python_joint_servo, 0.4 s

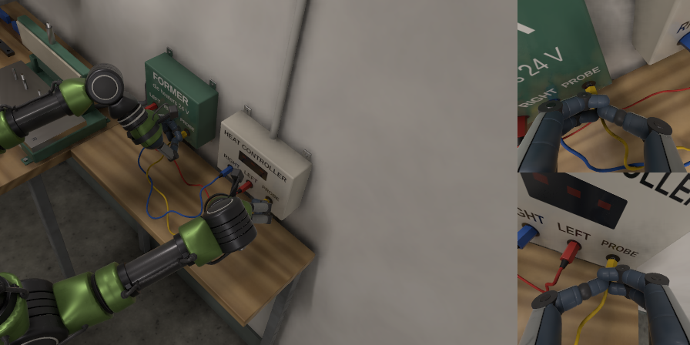R joints 19 9 99 43 -89 35, 651 -301 122, 80 -1 -61, 26 -90 35, 0, tips 0 -3 125, 12 1 128, -12 10 131. L joints -22 17 91 30 -79 68, 648 -46 122, 67 -10 -74, -43 -86 -28, 0, tips 0 1 127, 12 -2 129, -12 -12 131. Torso joints 637. Base. Camera 136 -649 961, 53 37 -76, 68 -72 12
right.servo_j([0.331, 0.159, 1.720, 0.758, -1.556, 0.617])
right.gripper.move(0.000)
right.move_thumb(0.000, -0.003, 0.125)
right.move_index(0.012, 0.001, 0.128)
right.move_middle(-0.012, 0.010, 0.131)
left.servo_j([-0.391, 0.305, 1.592, 0.520, -1.378, 1.183])
left.gripper.move(0.000)
left.move_thumb(0.000, 0.001, 0.127)
left.move_index(0.012, -0.002, 0.129)
left.move_middle(-0.012, -0.012, 0.131)
torso.move(0.637)
base.move(0.000, 0.000, 0.000)

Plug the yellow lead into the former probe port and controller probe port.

right.servo_j([0.326, 0.182, 1.683, 0.756, -1.543, 0.612])
right.move_thumb(0.000, 0.012, 0.114)
right.move_index(0.012, -0.010, 0.121)
right.move_middle(-0.012, -0.006, 0.121)
left.servo_j([-0.384, 0.329, 1.554, 0.524, -1.369, 1.171])
left.move_thumb(0.000, -0.015, 0.113)
left.move_index(0.012, 0.012, 0.120)
left.move_middle(-0.012, 0.003, 0.121)
